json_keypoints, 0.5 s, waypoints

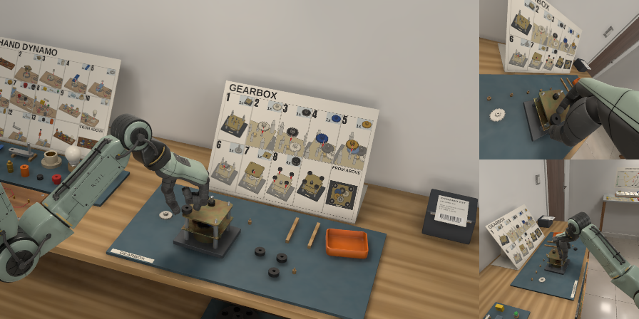R 488 -302 983, 1 -1 -100, 54 -84 2, 16, tips 19 31 148, 20 81 150, 8 53 88, -13 48 79. Camera -777 -712 1944, 83 19 -53, 25 -97 4
{"arm": {"points": [486.8, -300.5, 1102.9, 478.3, -286.6, 982.7, 497.9, -317.2, 983.2], "thumb": [19.4, 31.3, 148.3], "index": [20.4, 81.0, 149.9], "middle": [7.8, 52.6, 87.8], "ring": [-13.2, 48.4, 79.2]}}

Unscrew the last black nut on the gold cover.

{"arm": {"points": [489.7, -299.6, 1102.7, 491.1, -287.2, 982.4, 486.5, -316.4, 983.0], "thumb": [19.5, 36.0, 148.3], "index": [20.5, 75.7, 150.0], "middle": [7.7, 52.7, 89.1], "ring": [-13.2, 48.5, 78.9]}}
